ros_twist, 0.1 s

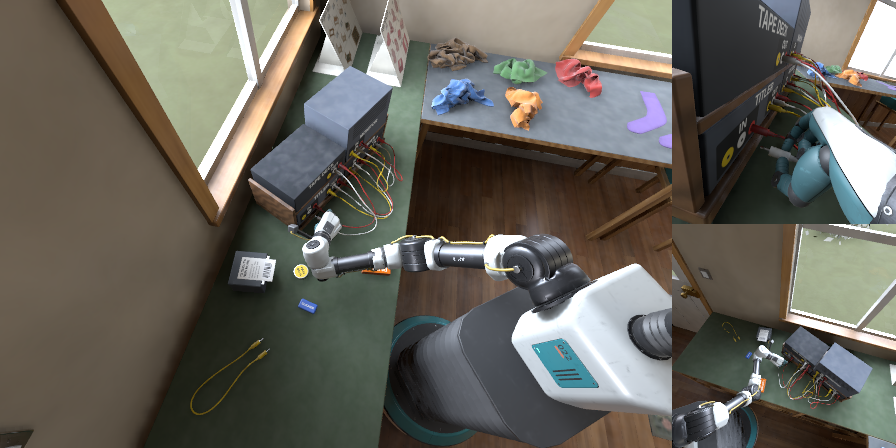R 300 -665 47, -5 -55 -83, -83 -44 34, 1, tips 18 34 107, 18 56 108, 6 45 63, -11 43 56, -22 41 51. Base. Camera 509 -140 1054, -22 -43 -88, -92 40 3

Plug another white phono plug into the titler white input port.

twist: {linear: {x: -0.005, y: -0.003, z: 0.008}, angular: {x: 0.00, y: 0.00, z: 0.00}}
gripper: {position: 0.000}
thumb: {thumb_x: 0.000, thumb_y: 0.000, thumb_z: 0.000}
index: {index_x: 0.000, index_y: 0.000, index_z: 0.000}
middle: {middle_x: 0.000, middle_y: 0.000, middle_z: 0.000}
ring: {ring_x: 0.000, ring_y: 0.000, ring_z: 0.000}
little: {little_x: 0.000, little_y: 0.000, little_z: 0.000}
cmd_vel: {linear: {x: 0.000, y: 0.000}, angular: {z: 0.00}}
